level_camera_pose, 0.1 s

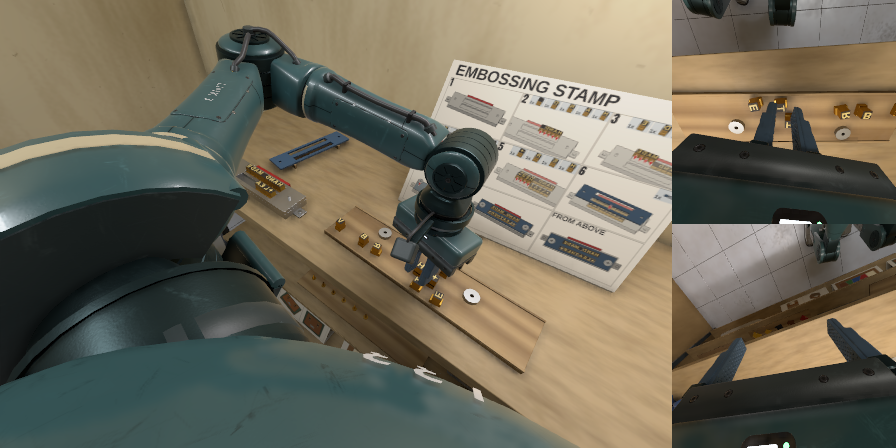R 438 186 -236, 0 100 0, -65 0 76, 110. L 135 384 255, 0 100 0, -55 0 83, 21. Base. Head 49 47. Camera 443, 0 73 68, 100 0 0
R610547191500600500435500576110 L534596314500600500445500583021 B500500500 E500500

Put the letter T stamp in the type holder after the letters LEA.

L534597313500600500427500569021
